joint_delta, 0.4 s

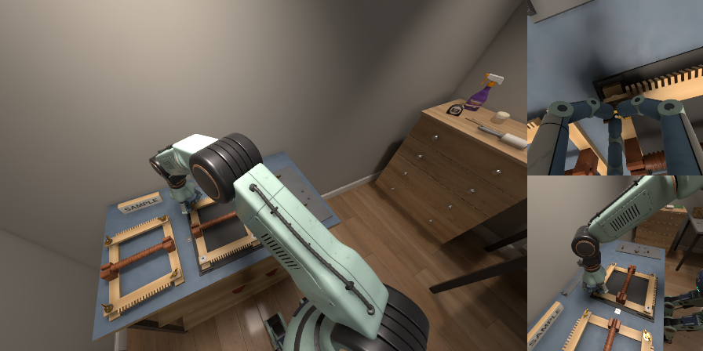R joints -26 52 66 -4 55 166, 558 276 49, 0 0 -100, -74 -67 0, 8, tips 0 -11 131, 12 4 132, -11 6 133. Torso joints 281. Base. Camera 44 177 710, 61 -28 -74, -42 -91 0

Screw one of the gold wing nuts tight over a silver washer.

R500498505500497555492t500502499i495501498m505497497 B500500500
